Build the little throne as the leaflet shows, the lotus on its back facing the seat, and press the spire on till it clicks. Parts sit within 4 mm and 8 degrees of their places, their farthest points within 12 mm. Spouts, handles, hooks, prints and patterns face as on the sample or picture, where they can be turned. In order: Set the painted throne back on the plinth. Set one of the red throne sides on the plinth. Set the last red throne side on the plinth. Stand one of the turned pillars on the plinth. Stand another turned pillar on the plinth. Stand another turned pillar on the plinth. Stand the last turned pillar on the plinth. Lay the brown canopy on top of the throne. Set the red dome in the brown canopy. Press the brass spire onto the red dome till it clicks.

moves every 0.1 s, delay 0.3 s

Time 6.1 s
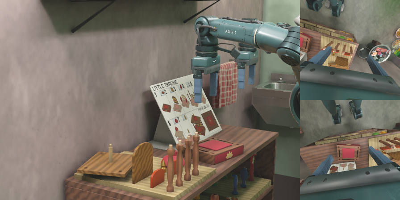C511 R587575712499600500454499411110e632533771 L543572626501600500454500411110e595526573

hold
B500501500
B501503500
B502506501
B502510502
B503513502
B504516502
B505518503
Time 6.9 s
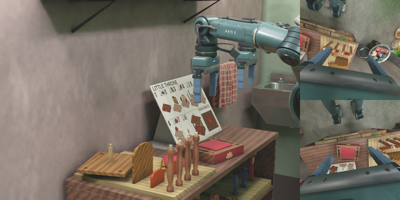C511 R586575710499600500454499411110e630533769 L542572625501600500454500411110e593526571

B505521504
B505524504
B506527504
B507529505
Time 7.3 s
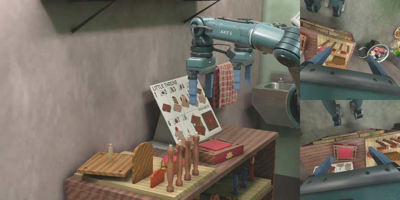C511 R581575704499600500454499411110e625533763 L537572619501600500455500411110e589526565

B508531505
B508533505
B508536505
B509537506
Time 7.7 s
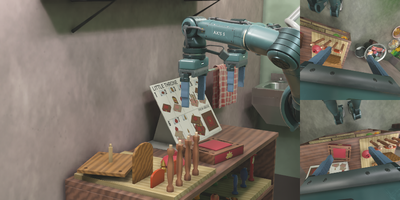C511 R573575694499600500456499410110e615533753 L530572608501600500456500410110e582526554

B509538506
B509539506
B509539506
B510540507
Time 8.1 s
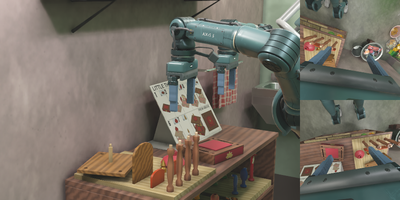C511 R563575681499600500457499410110e603533740 L521572594501600500457500410110e574526541

B510540507
B510541507
B510541506
B510541506
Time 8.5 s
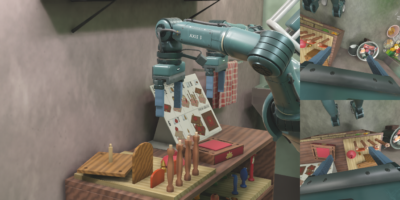C511 R551575666499600500459499409110e591533726 L512572578501600500459500409110e565526526

B509539506
B509538507
B509537506
B509536506
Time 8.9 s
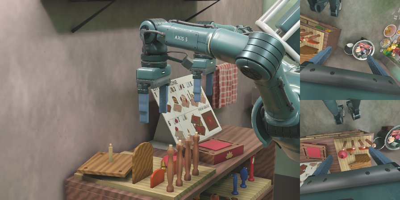C511 R539575650500600500461500408110e578533711 L501572561501600500461500408110e556526511

B508535505
B508533505
B507531505
B507528505
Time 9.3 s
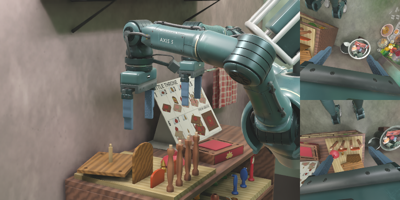C511 R529575636499600500462499407110e567533698 L493572547501600500462500407110e549526497

B506526504
B505523504
B505521503
B505518503
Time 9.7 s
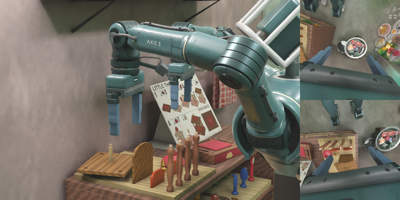C511 R522575624499600500464499407110e559533687 L486572534501600500464500407110e543526486

B504515502
B502512502
B502508501
B501505501
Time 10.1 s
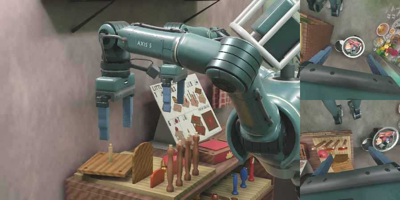C511 R516575616500600500464500407110e553533680 L482572526501600500465500406110e539526479

hold
hold
hold
hold
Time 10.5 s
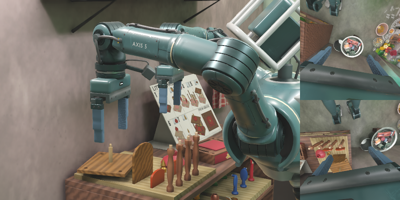C511 R514575613500600500465499406110e552533678 L480572523501600500465500406110e538526476

hold
hold
R498494504
R496490509500502500460
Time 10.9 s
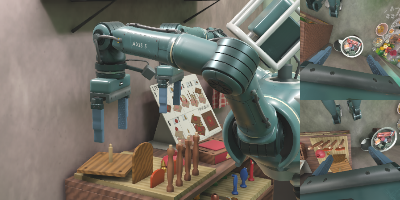C511 R515575613499600500465499406110e552533678 L481572523501600500465500406110e538526476

R492494515500513500460
R489503520500525500460
R487512526500534500460
R485517530500539500460e510502514
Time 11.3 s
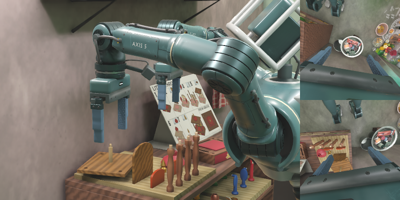C511 R513573617500600500458499409098e553532679 L481572523501600500465500406110e538526476

R484521533500541500460
R482523535500541500460
R482524536500541500468
R482524536500541500500
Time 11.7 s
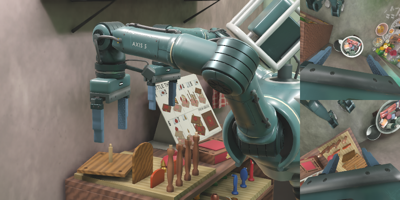C511 R507579629500600499417499444062e557534685 L481572523501600500465500406110e538526476

R482523535501541500500e506506510
R483523534501540500500e505504507
R485523529500540501500
R489523523500537501500
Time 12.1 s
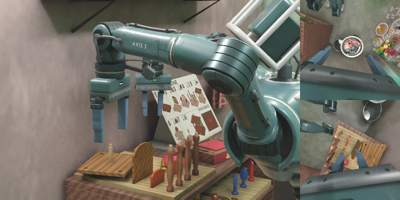C511 R500589644500600500400500500030e559538690 L481572523501600500465500406110e538526476

R492523517500525500500
R494523513500511500500
R495524510500503500500
R497525507
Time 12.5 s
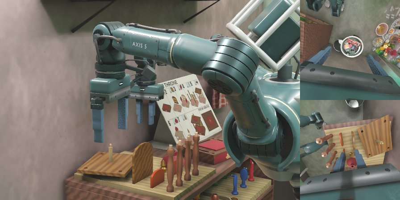C511 R495599655499600500412500548030e560541693 L481572523501600500465500406110e538526476

R498523503
R499519501
R500511500
hold
